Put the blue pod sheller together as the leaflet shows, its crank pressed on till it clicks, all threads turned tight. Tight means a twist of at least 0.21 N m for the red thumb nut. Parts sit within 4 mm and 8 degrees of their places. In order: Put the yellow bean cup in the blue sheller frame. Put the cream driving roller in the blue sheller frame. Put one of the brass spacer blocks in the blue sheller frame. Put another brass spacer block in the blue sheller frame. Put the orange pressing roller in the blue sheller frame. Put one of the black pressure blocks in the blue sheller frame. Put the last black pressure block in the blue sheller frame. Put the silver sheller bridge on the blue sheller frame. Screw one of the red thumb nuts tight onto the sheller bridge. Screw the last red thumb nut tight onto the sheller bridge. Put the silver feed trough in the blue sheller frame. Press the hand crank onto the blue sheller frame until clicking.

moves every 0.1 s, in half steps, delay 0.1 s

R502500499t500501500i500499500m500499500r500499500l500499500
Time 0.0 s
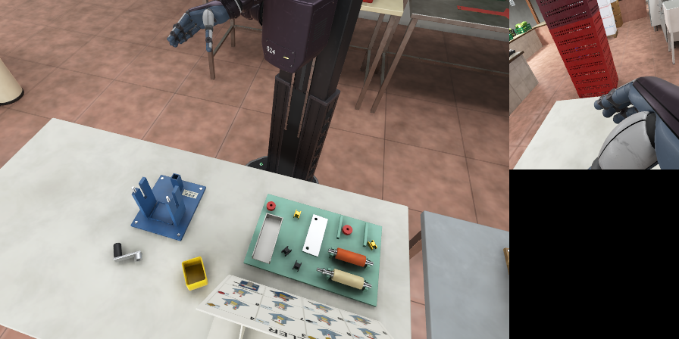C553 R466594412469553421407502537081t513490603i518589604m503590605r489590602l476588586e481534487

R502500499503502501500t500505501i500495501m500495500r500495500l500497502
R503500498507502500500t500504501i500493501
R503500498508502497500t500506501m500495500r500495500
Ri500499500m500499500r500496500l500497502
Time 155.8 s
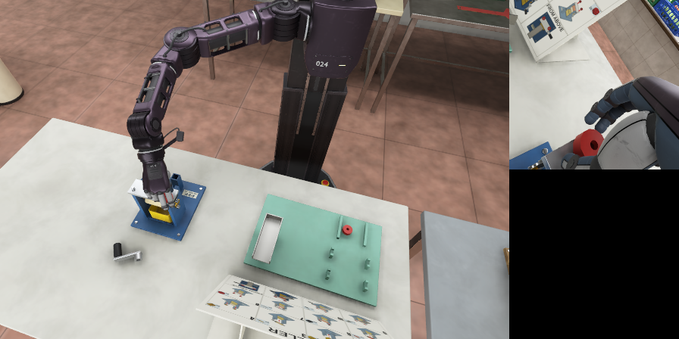C553 R447673357502600499523498403037t518516604i520566605m505565605r492534555l482533550e455615442

R493498500
hold
hold
hold
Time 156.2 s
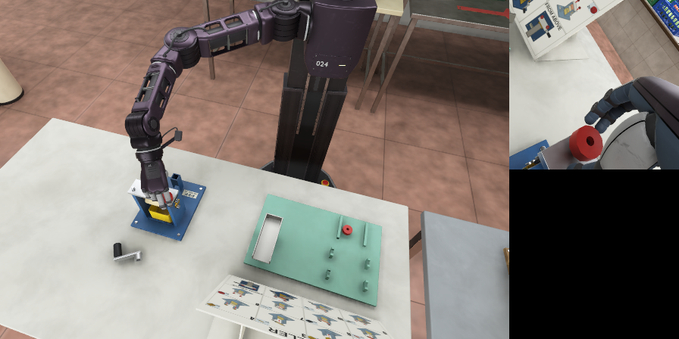C553 R446672357502600499523498403040t513513604i520566605m505565605r492534555l482533550e455615442

R503498501500504500500t500512500i500488500m500488500
R500500500500508500500e500490500
R501500502500514500500t500504500i500496500m500497500e497492502
R501498502500520500500t501511497i499495498m500496498r500500499l501500499
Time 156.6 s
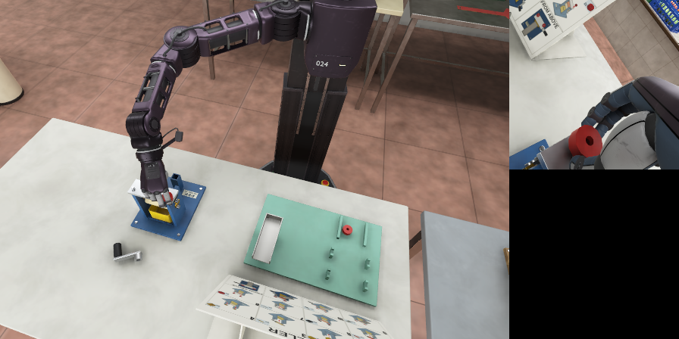C553 R446673356502600499519498402024t513521605i520558606m505556606r492534555l482533550e455614442

R502498503500532500500t503527490i498488496m500489495r500500498l501500498
R502498503500546500500t505539480i498479492m499481491
R504498502502556499500t506539479i497478492m499482491r500500497l500500498
R503498501502564499500t507539478i497476490m499480490l500500498
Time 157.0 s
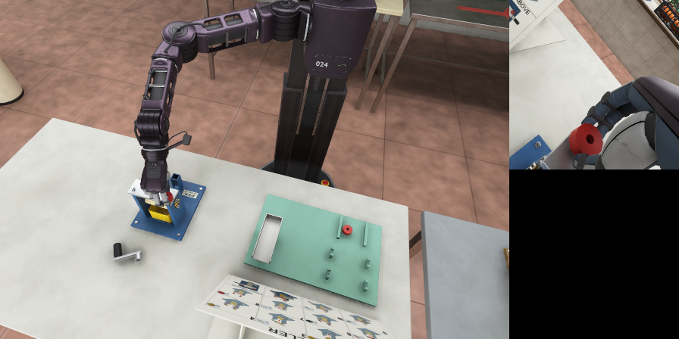C553 R446673357502600499493499400019t511525604i521557605m504555604r492534554l482533548e454612444

R503498501502568499500r500500498
R503496501500572500500i495477491m502482492r500500498l501501498e505488482
R505494497500570500500t510532484i488481493m504492497r500500498
R505494497500564500500t511524489i489483494m504495498r500500498l500500498
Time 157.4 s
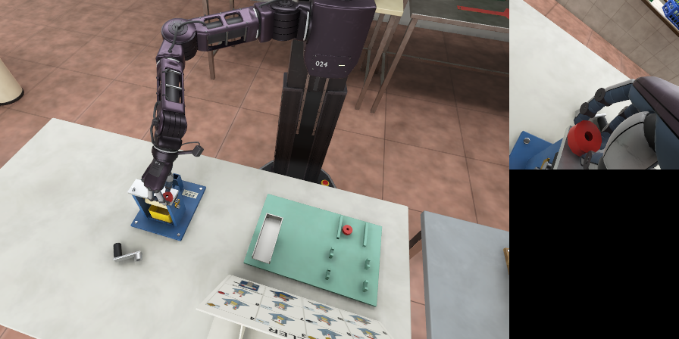C553 R446673357502600499446500416012t507528602i526556605m501549603r492534551l482534546e454610443

R502496496500542500500t511519493i494484495m503497499r500500498l500500498
Rt509514496i495487496m503500500r500501498
Rt509510498i495489497m503503501
Rt508507498i495491498m502505501r500501499l500501499
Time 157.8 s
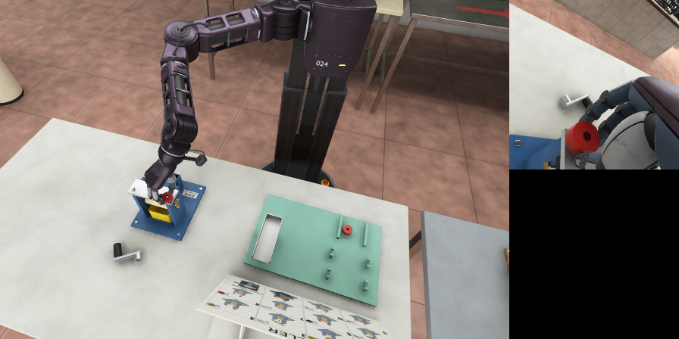C553 R445673358501600498428500431017t511525604i523559606m504550604r492534549l482534544e456610440

R507496493499506498500t506507498i498493498m501506501
R508498495501530497500t506512496i498489497m500501500r500501499
R507498496502550499500t508520494i498487496m500495498
R507498496502540499500t510529488i498482494m499487495
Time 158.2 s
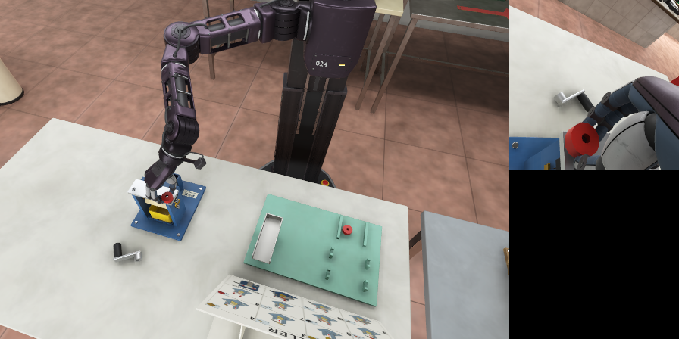C553 R445673357502600498419501442020t509523604i520557605m505554604r492535548l482535543e456610438

Rt512536482i498479492m499485493
Rt514535482m499488494r499501500
R507496496t514533484i497479492m500489495
R508496495500506500500t514527488i496483494m501493497
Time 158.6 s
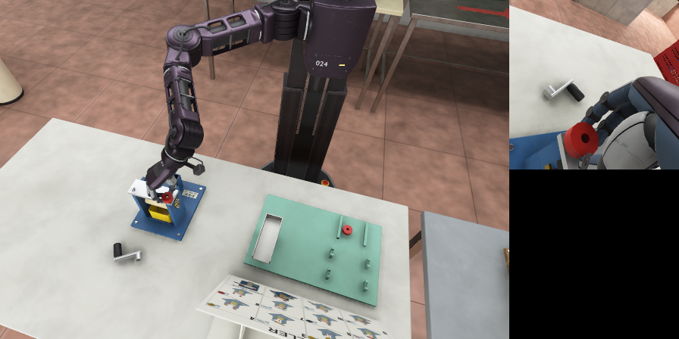C553 R445673358502600499412501452014t508526603i522556605m504549603r492536547l482535543e458610435

R507496493500530500500t514523491i495485495m501495498
R507496493501550497500t514518494i495487496m500498499r500500499e523492459
R507496493502540499500t512513496i497490497m500500499e522490464
R507496493500516500500t510509498i498493498m500501500
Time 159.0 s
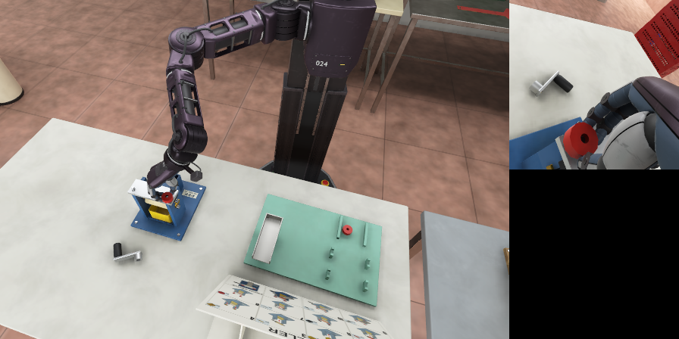C553 R445673358502600498404501474016t508525604i520556605m505551604r491536547l482535543e460609431

R506498494t510507499i499494499
Rt511509498i499492498
Rt509509498i499493498m500499499
R506496494t503503500i500498500m500499500
Rt500499500i500501500m500501500
